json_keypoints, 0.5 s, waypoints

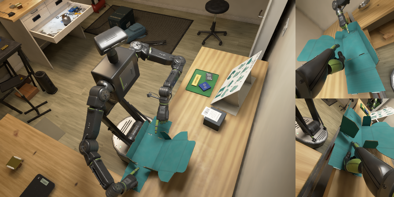R 379 -529 844, 4 -5 -100, 12 99 -4, 1, tips 30 78 83, 27 148 91, 5 40 64, -10 38 59, -22 38 54. L 383 -107 944, 2 -6 -100, -26 96 -7, 0, tips 30 -85 81, 27 -143 97, 5 -40 64, -10 -38 58, -22 -38 54. Base. Camera 751 -705 2138, -36 49 -79, 87 47 -11
{"right": {"points": [374.8, -523.5, 963.6, 378.0, -540.1, 844.4, 380.7, -518.8, 843.4], "thumb": [29.5, 77.8, 83.3], "index": [27.4, 148.3, 90.7], "middle": [5.4, 40.3, 64.0], "ring": [-10.2, 37.9, 58.9], "little": [-22.3, 37.6, 54.4]}, "left": {"points": [379.8, -99.4, 1063.4, 380.1, -97.4, 943.0, 385.3, -116.7, 944.4], "thumb": [30.1, -84.9, 80.5], "index": [26.9, -143.3, 96.6], "middle": [5.0, -40.4, 63.6], "ring": [-9.6, -37.8, 58.4], "little": [-22.0, -37.7, 54.4]}, "base": [0.0, 0.0, 0.000]}

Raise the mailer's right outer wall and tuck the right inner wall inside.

{"right": {"points": [371.2, -518.4, 950.2, 374.0, -541.6, 832.1, 376.0, -521.6, 830.0], "thumb": [29.4, 74.3, 88.3], "index": [36.5, 135.1, 104.7], "middle": [5.6, 40.0, 64.0], "ring": [-10.1, 37.3, 59.0], "little": [-21.5, 37.7, 54.3]}, "left": {"points": [442.0, -54.6, 1024.4, 447.3, -68.6, 904.9, 453.6, -87.1, 909.0], "thumb": [30.0, -85.0, 80.3], "index": [27.0, -143.4, 96.6], "middle": [5.0, -40.4, 63.5], "ring": [-9.5, -37.8, 58.5], "little": [-21.9, -37.8, 54.4]}}
